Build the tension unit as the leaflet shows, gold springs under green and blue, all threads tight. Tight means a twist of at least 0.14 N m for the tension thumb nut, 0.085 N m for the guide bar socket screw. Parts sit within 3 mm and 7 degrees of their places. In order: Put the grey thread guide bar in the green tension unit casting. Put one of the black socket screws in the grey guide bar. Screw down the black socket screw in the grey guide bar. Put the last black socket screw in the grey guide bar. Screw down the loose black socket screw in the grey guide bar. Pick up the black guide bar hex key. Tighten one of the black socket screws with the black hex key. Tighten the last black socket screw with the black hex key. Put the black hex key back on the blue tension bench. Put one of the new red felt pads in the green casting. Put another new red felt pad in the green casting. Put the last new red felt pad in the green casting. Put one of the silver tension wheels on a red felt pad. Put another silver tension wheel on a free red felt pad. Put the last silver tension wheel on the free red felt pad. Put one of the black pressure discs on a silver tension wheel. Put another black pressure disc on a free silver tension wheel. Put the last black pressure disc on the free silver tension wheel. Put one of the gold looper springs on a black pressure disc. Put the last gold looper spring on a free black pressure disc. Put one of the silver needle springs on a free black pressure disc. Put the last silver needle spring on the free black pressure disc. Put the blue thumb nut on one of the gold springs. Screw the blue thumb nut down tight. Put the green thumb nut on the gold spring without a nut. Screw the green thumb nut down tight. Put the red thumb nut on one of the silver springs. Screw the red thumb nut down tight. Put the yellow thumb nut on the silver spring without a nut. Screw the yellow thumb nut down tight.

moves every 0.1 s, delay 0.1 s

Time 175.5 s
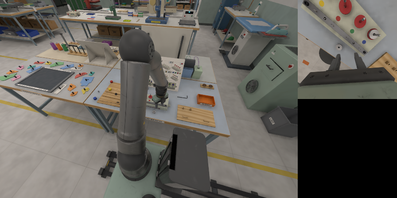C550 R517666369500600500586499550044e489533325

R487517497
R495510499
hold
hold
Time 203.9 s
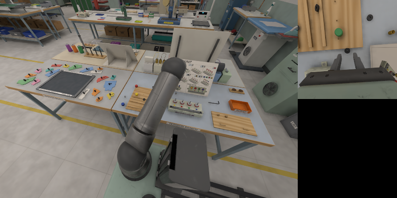C550 R537673412469595508525500597037e525563342

R492518502503500509500e513518503
R492516502501500506500
R494512502
R497506501
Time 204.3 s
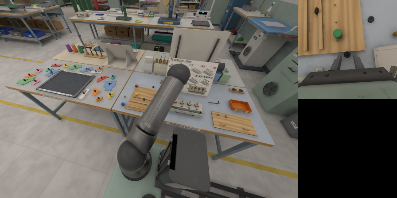C550 R535681413457590511525500597037e531570343

R499502500
hold
R500500500500500500493
hold
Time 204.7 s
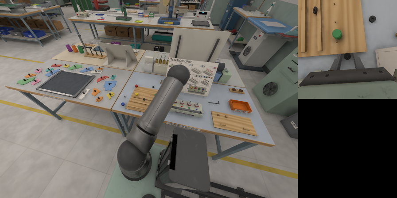C550 R534682413457589511525501597037e531571343

R500500500500500500496
hold
R500500500500500500493
hold
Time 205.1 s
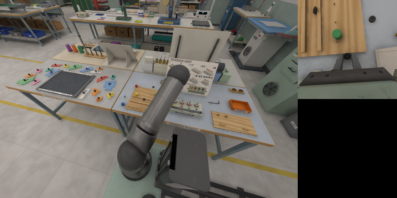C550 R534682413457589511525501597025e531571343

R500500500500500500494
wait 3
R502489499499502499492
R505477498498505497500
R514469492496507496500
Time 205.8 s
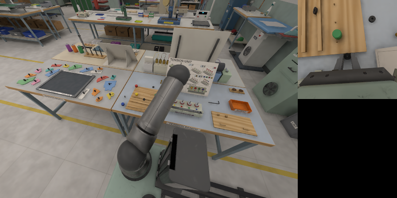C550 R534682413457589511526501597022e530570343

R525469486494509495500
R535473481493511495500
R539479478493512494500
R542484477494512493500
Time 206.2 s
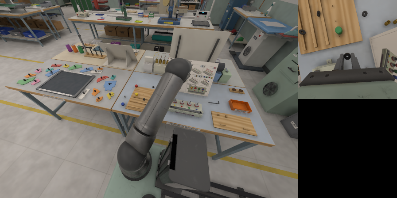C550 R544668407465593509540506592022e527561338

R543487476494512493500
R544490476494513493500
R545492476494514493500
R545492475495514492500
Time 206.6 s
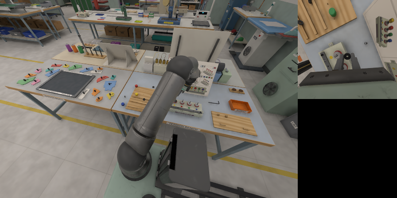C550 R563662396476597506557509581022e527557334

R545493476496514492500
R544494476496513493500
R544496476496513493500
R540499478497512493500
